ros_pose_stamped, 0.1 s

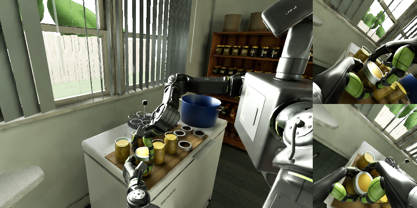R 462 14 109, 0 0 -100, 84 -55 0, 64, tips 8 7 124, 25 85 125, 9 88 125, -10 43 56, -22 42 51. L 462 9 65, -26 -94 -20, -96 27 -1, 61, tips 15 -7 124, 22 -82 125, 4 -83 126, -12 -83 122, -28 -81 109. Base. Camera 309 562 527, 18 -92 -34, -98 -20 4
right_pose: {position: {x: 0.4618, y: 0.0138, z: 0.1088}, orientation: {x: 0.880, y: 0.475, z: 0.002, w: 0.000}}
right_gripper: {position: 0.0640}
right_thumb: {thumb_x: 0.0083, thumb_y: 0.0074, thumb_z: 0.1239}
right_index: {index_x: 0.0254, index_y: 0.0851, index_z: 0.1255}
right_middle: {middle_x: 0.0086, middle_y: 0.0878, middle_z: 0.1250}
right_ring: {ring_x: -0.0098, ring_y: 0.0428, ring_z: 0.0557}
right_little: {little_x: -0.0219, little_y: 0.0419, little_z: 0.0509}
left_pose: {position: {x: 0.4621, y: 0.0091, z: 0.0646}, orientation: {x: 0.467, y: -0.619, z: 0.384, w: 0.501}}
left_gripper: {position: 0.0606}
left_thumb: {thumb_x: 0.0150, thumb_y: -0.0071, thumb_z: 0.1243}
left_index: {index_x: 0.0216, index_y: -0.0824, index_z: 0.1254}
left_middle: {middle_x: 0.0043, middle_y: -0.0830, middle_z: 0.1258}
left_ring: {ring_x: -0.0119, ring_y: -0.0833, ring_z: 0.1220}
left_little: {little_x: -0.0277, little_y: -0.0806, little_z: 0.1095}
base: {forward: 0.0000, left: 0.0000, turn_left: 0.000}

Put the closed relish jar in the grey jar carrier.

right_pose: {position: {x: 0.4606, y: 0.0128, z: 0.1090}, orientation: {x: 0.854, y: 0.520, z: 0.001, w: -0.001}}
right_gripper: {position: 0.0490}
right_thumb: {thumb_x: 0.0223, thumb_y: 0.0402, thumb_z: 0.1190}
right_index: {index_x: 0.0217, index_y: 0.0717, index_z: 0.1246}
right_middle: {middle_x: 0.0059, middle_y: 0.0682, middle_z: 0.1211}
right_ring: {ring_x: -0.0100, ring_y: 0.0428, ring_z: 0.0556}
right_little: {little_x: -0.0213, little_y: 0.0414, little_z: 0.0509}
left_pose: {position: {x: 0.4624, y: 0.0093, z: 0.0646}, orientation: {x: 0.469, y: -0.617, z: 0.385, w: 0.501}}
left_gripper: {position: 0.0458}
left_thumb: {thumb_x: 0.0166, thumb_y: -0.0450, thumb_z: 0.1173}
left_index: {index_x: 0.0200, index_y: -0.0632, index_z: 0.1224}
left_middle: {middle_x: 0.0042, middle_y: -0.0709, middle_z: 0.1235}
left_ring: {ring_x: -0.0125, ring_y: -0.0761, ring_z: 0.1207}
left_little: {little_x: -0.0277, little_y: -0.0800, little_z: 0.1095}
base: {forward: -0.0001, left: 0.0000, turn_left: 0.000}
